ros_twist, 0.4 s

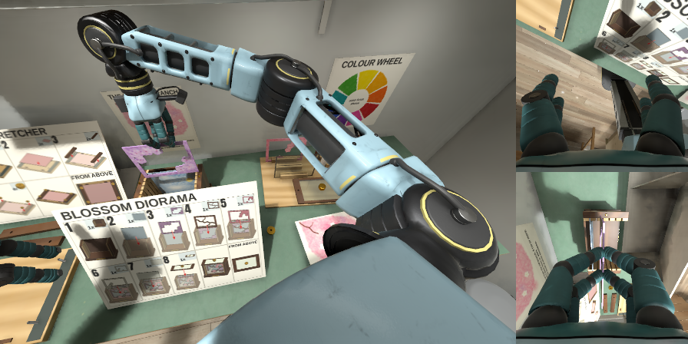R 547 -63 1085, -5 2 -100, -89 45 5, 0, tips 19 -4 129, 19 7 130, -19 7 130, -19 -4 130. L 338 218 1125, 0 0 -100, 0 -100 0, 112, tips 19 66 131, 19 -66 131, -19 -66 131, -19 66 131. Base. Head -36 51. Camera 116 -43 1402, 51 -38 -77, -59 -80 0

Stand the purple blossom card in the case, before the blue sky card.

right_twist: {linear: {x: 0.004, y: 0.008, z: -0.002}, angular: {x: 0.00, y: 0.00, z: 0.00}}
right_gripper: {position: 0.000}
right_thumb: {thumb_x: 0.000, thumb_y: 0.000, thumb_z: 0.000}
right_index: {index_x: 0.000, index_y: -0.002, index_z: -0.003}
right_middle: {middle_x: 0.000, middle_y: 0.000, middle_z: 0.000}
right_ring: {ring_x: 0.000, ring_y: 0.000, ring_z: 0.003}
left_twist: {linear: {x: 0.000, y: -0.001, z: 0.000}, angular: {x: 0.00, y: 0.00, z: 0.00}}
left_gripper: {position: 0.112}
left_thumb: {thumb_x: 0.000, thumb_y: 0.000, thumb_z: 0.000}
left_index: {index_x: 0.000, index_y: 0.000, index_z: 0.000}
left_middle: {middle_x: 0.000, middle_y: 0.000, middle_z: 0.000}
left_ring: {ring_x: 0.000, ring_y: 0.000, ring_z: 0.000}
cmd_vel: {linear: {x: 0.000, y: 0.000}, angular: {z: 0.000}}
head: {pan: 0.00, tilt: 0.00}
